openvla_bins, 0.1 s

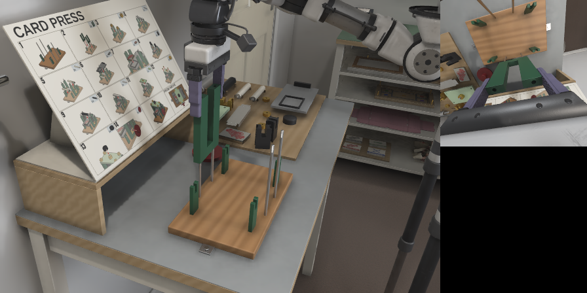R -26 -92 825, -4 88 48, -39 43 -82, 96. Base. Camera 550, 4 -87 -48

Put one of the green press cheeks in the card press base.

127 139 133 128 128 128 190 128 128 128
